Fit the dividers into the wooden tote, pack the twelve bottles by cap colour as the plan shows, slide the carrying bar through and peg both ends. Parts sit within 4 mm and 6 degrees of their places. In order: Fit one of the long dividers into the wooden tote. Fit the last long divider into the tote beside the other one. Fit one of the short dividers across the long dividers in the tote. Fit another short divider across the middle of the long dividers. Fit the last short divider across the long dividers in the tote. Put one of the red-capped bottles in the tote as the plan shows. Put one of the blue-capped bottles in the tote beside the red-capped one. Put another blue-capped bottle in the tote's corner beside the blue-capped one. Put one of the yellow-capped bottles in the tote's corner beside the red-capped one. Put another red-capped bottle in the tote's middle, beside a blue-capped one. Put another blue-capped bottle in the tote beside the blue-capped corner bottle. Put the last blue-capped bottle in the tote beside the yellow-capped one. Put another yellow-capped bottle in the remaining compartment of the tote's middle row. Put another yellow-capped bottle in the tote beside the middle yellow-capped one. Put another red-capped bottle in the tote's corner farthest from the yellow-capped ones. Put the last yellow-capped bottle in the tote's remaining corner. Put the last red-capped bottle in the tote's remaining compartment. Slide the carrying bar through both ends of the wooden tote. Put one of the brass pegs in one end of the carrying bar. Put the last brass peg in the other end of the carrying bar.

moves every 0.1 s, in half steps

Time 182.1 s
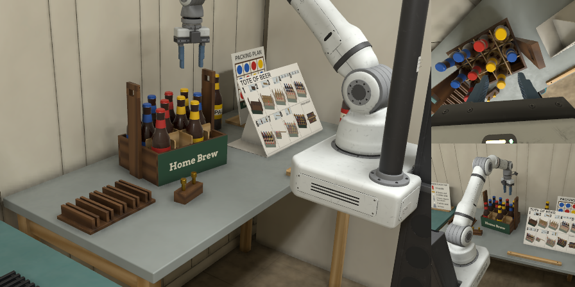C520 R484596697500600499594501533055e547515632

R551490599502524501500
R551494599503522499500
R552498598501522498500
R551506599500522500500
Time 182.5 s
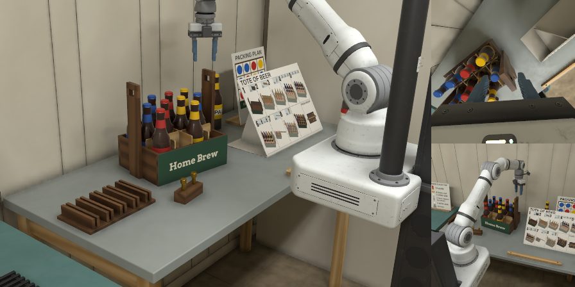C520 R495595717500600500598500517055e550521643

R550514599500520500500
R548528592500518500500
R540542578502514501500
R527558551502510501500
